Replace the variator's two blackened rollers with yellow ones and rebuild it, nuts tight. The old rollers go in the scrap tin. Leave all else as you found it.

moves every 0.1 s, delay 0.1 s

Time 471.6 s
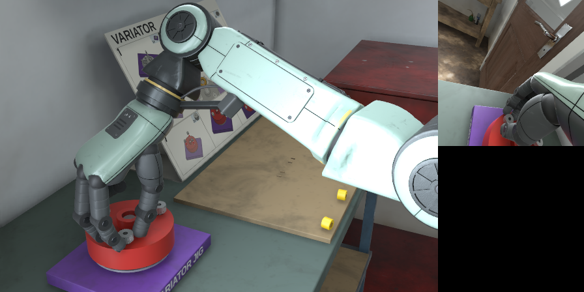C526 R470598391501600499413500451017t520538649i530574650m508574650r486549571e558559358

R500501499501538501500i500501500m500501500r500500503
R500500499501536500500t500501500m500499500r500499509
R500500499501534500500t500505500i500497500m500496500
R499500499501532501500i500496500m500495500
R499500499501530501500t500504500i500496500m500496500
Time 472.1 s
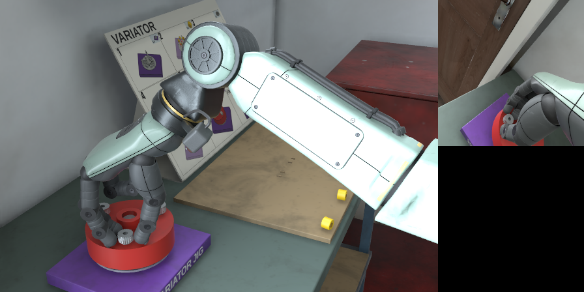C526 R470598391501600499402501519018t520538649i530576650m508575650r486548578e570565345

R500500499501524500500t500499500i500497500m499500500
R500500499501514500500m500501500
R500500500501499500500t501508498m500496498r500500499
R500500500500485500500t502515496i499495498m500492497r500500496
R500500501500475500500t501512497i499496499m500494498
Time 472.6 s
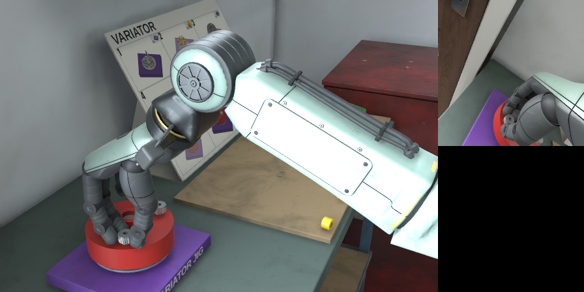C526 R470598390500600500413500549014t519540649i531572650m508573650r486548579e572565342

R500500501500470500500t501512497i499495499m499494498r500500496
R500500501500468500500t500514495i499494498m499493497r500500497
R500500501500467500500t500516495i499493497m499492497r500500497
R499500501499465500500t500517494i499492497m500492497r500501497
R499500501499463500500r500501497
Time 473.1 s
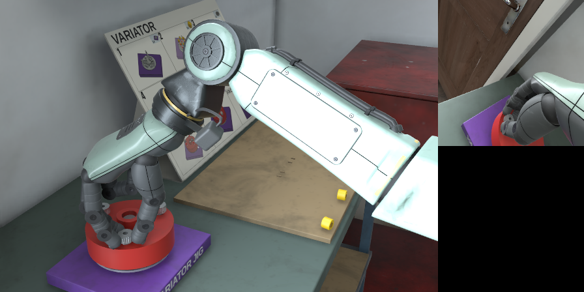C526 R470598391500600501400500496010t521542648i530571649m507571649r486548574e568564348

R499500501499461500500t499517494r500501497
R499500501500459499500r500501497
R499500501500457499500
R499500500499464500500t499508498i499497499m500496499r500500499
R499499500499476500500t500499500i499500500m500499500r500499502
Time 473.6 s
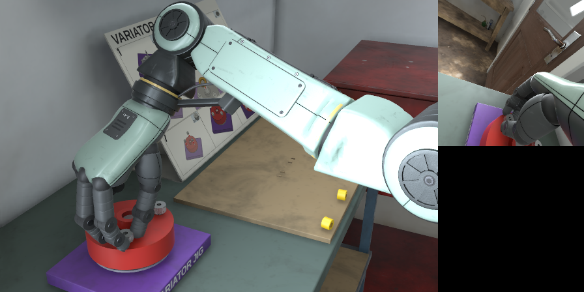C526 R470598391500600501431500428009t521542648i531571649m508571650r486550569e553556363

R499499500500492499500i500501500m500501500
R499500500500509499500t500499500
R500500499500524499500i500501500m500501500
R501500499500536500500t500499500i500501500m500502500
R501500499500541500500t500498500i500503500m500503500
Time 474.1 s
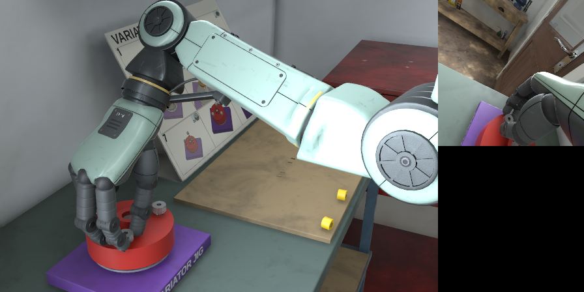C526 R470598391500600500433500426014t521539649i531573650m508572650r486549571e552555364

R501501499500542500500t500498499
R500501498501540501500
R500500498501538501500t499499500m500501500r500500503
R500500499500536500500t499500500m500499500r500499509
R500501499500534500500t499503500i500496500m500495500
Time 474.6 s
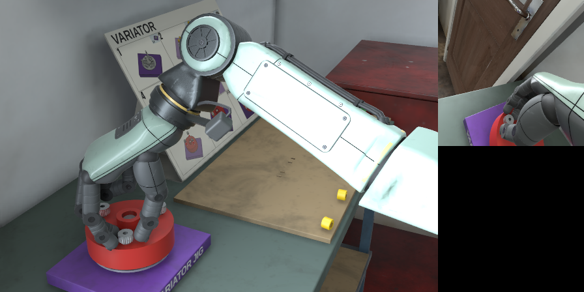C526 R470598391500600500400500493019t521537648i531576650m508575650r486549572e567563349

R500500499501532500500t499504500
R500500499501530500500i500496500m500495500
R500500499501524500500t500498500i500496500m500500499
R500500500501514500500i500496500
R500501500501499500500i500498500
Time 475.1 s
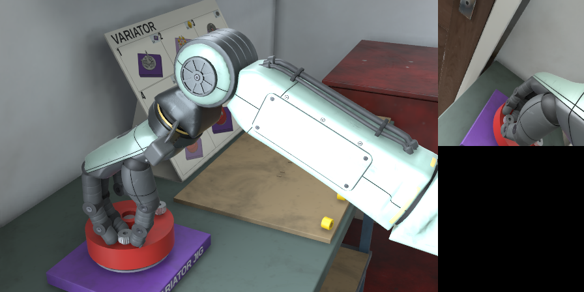C526 R470598390500600499413500549014t519539649i531572650m508573651r486548580e572565342

R501501500501485500500t501507499i499498499m500495499r500500499
R501501500500475500500t501514497i498496498m500492498r500500496
R501500501500470499500t502520494i498492497m500489496
R500500501500468499500r500500496
R500500501499466500500t500516495i499491497r500500497
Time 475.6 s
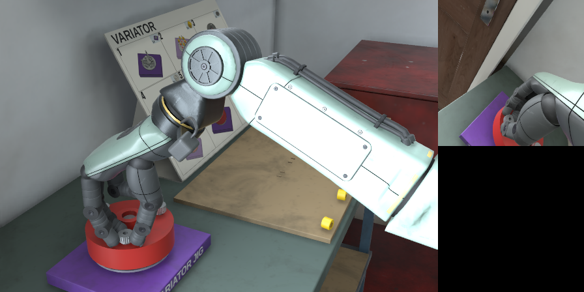C526 R470598391500600501402500521010t521541648i531571650m508571650r486548577e570565345

R500500501499465500500r500500497
R500500501499463500500r500501497
R500500501500461500500r500501497
R500500501500459500500
R500500501500458499500m499492497r500501497
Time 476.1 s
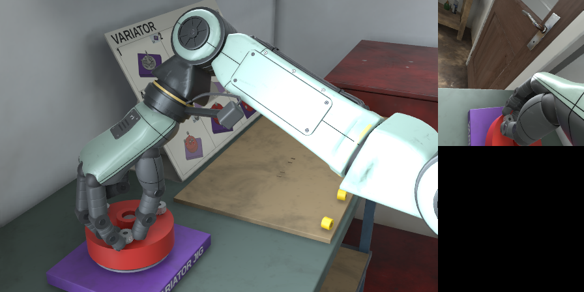C526 R470598391499600501412500453010t521541648i531570650m508570649r486549572e560560357

R499500500499465499500t499508498i499496499m500496499r500500499
R499500500499476499500t500499500i500499500m501500500r500500501
R500500500500487499500i500501500m500501500
R500500500t500499500
Ri500501500m500501500
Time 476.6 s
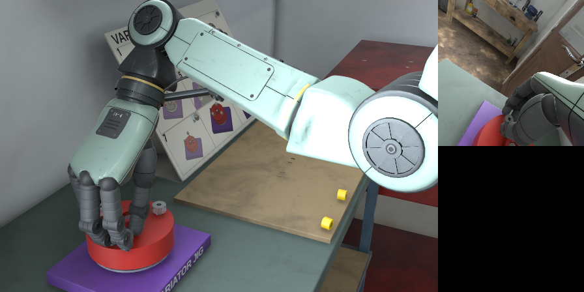C526 R470598391500600500450500414012t521539649i532571650m509571650r486549571e547552367

Rt500499500i500502500m500502500
Rt500497500i500504500m500504500
Rm500504499
Rt500499500i500501500m500502500
R500500500500502500500t499500500i500501500m500501500r500499504
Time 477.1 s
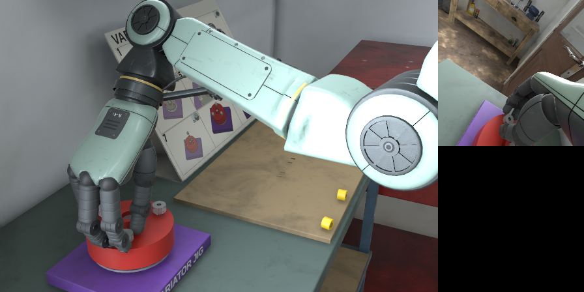C526 R470598391500600500450500414020t521537649i532575650m508575649r486549572e547552367

R501500500500509500500i499501500r500499506
R501500500500518501500t498499500r500499506
R501500499500530501500r500500504
R501500499500540500500
R501500499500542500500
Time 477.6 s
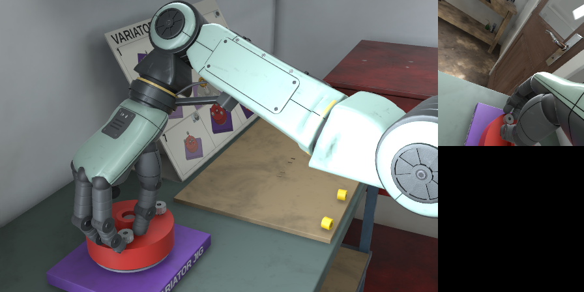C526 R470598391500600500422500437021t519536649i531576650m508576650r486548578e553556362

R500500498500541500500
R500500498501539500500r500500501
R500500499501536501500
R500500499501534501500t500503500i500497500m500497500
R499500499501533500500t500505500i500495500m500496500
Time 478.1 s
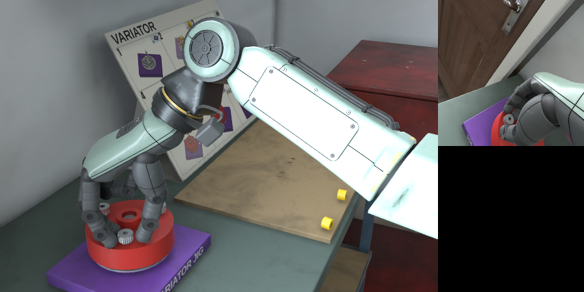C526 R470598391500600499400500507021t519536649i531576650m508576650r486548580e568564348

R499500499501532500500m500496500
R499500499501527500500t500505500i500495500m500495500
R500500499501520500500t500501500i500499500m500499500
R500501499501506500500t501508498i499497499m500496498r500500498
R500501500500491500500t502515495i499494498m499493497r500500496
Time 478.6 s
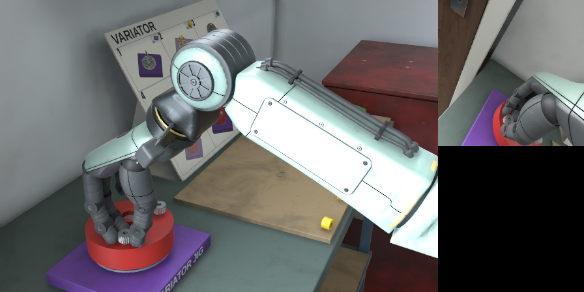C526 R470598390500600500415500552013t519540649i531571650m508573650r486548580e572565342

R501500501500480500500t503516494i499493497m499492496
R500500501500472500500t502513496i499494498m500494497r500500496
R500500501500469500500t501514495i498493497m500493497r500500497
R500500501500467500500t501516494i498492497m500493497r500500497
R500500501500465500500r500501497
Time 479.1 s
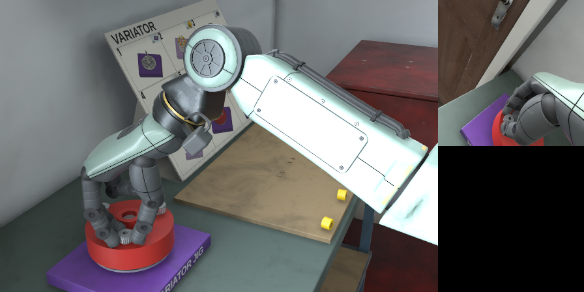C526 R470598391500600501400500509010t520542648i530571650m508571649r486549574e570565345

R500500501499464500500r500501497
R499499501499462499500t500516495r500501497
R499499501500460499500
R499500501500458500500r500501497
R499499501499460500500t500511496i499494498m500495498r500501499
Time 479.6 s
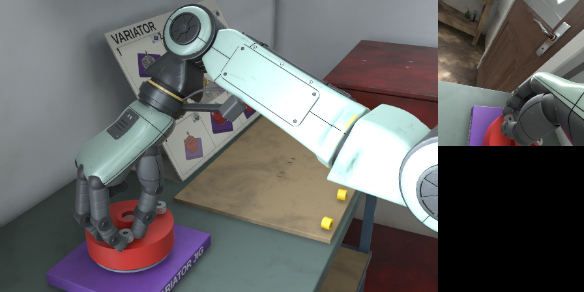C526 R470598391499600501420500440010t520542648i530571649m508571649r486550570e558559358

R499499501499470499500t500503499i500498500m500499500r500500501
R499499500500484499500t500499500i500501500m500501500
R500499500500501499500
R500500500500516499500t499500500i500501500m500501500
R500500499500530500500t500499500i500501500m500501500
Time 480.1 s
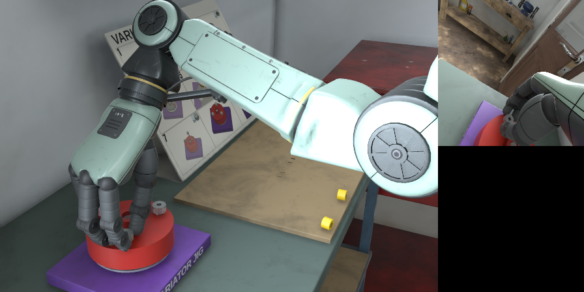C526 R470598391500600500442500419014t521540648i531573650m508573649r486550570e549553366

R501500499500540500500t500498500i500502500m500502500
R501500499500542500500
R501500498500541500500
R500501498501539500500m500501500r500499501
R500501499501537500500t500499500m500501500r500499505
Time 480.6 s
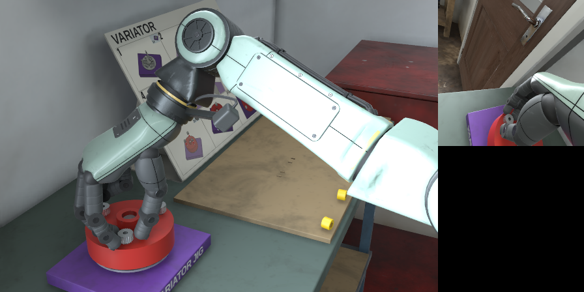C526 R470598391501600499402500479017t520538648i531575650m508574649r486550570e563562353

R500500499501535501500t499502500i500497500m500498500r500499509
R500500499501533501500t499504500i500496500m500496500
R500500499501531500500i500496500
R500500499501527500500t500504500m500496500
R499501499501520500500t501503499m500499499
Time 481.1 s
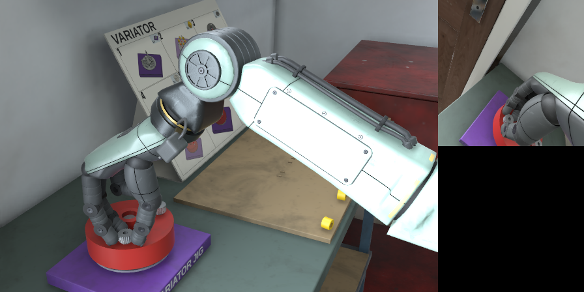C526 R470598391500600500409500541013t519540649i531572650m508572650r486549579e571565343

R500501499500506500500t502510497i499495498m500496498r500500497
R500500500500491500500t503517494i498492497m500493496
R500500500500480500500t502515495i499493497m500493497r500500496
R500500501500472500500t502516495i499492498m500493497r500500497
R500500501500469500500i499492497m500493497r500500497
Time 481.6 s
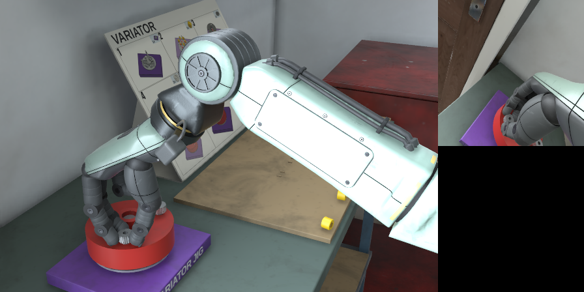C526 R470598391500600500406500533010t520542648i531571649m508571649r486549576e572565343

R500500500500467500500r500500497
R500500500500466500500r500501497
R500500501499464499500
R499500501499462499500r500501497
R499500501500460500500
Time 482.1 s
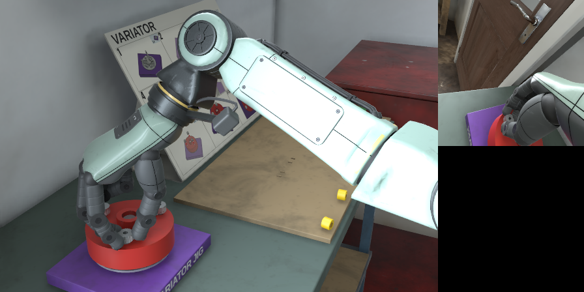C526 R470598391500600500405500467010t520542648i531571649m508571649r486550571e564562352

R499500501500458500500r500501497
R499500500500460500500t501511496i499495498m500495498
R499500500499471499500t500503499i500498499m500499499r500500501
R500499500499484499500t500499500i500501500m500501500
R500499500500501499500
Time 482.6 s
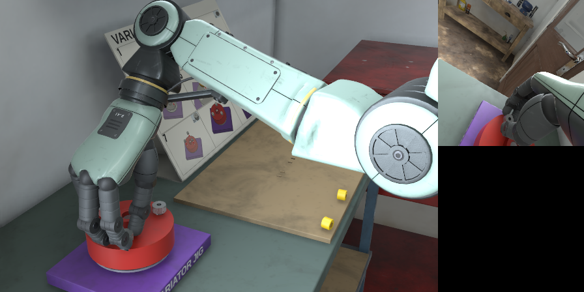C526 R470598391500600500446499416011t521541648i532571649m508571649r486550569e549553366

R500500499501516500500t499499500i500501500m500501500
R501500499501531500500i500501500m500501500
R501500499500540500500t500498500i500502500m500502500
R501500499500542500500m500502500
R501501499500541500500
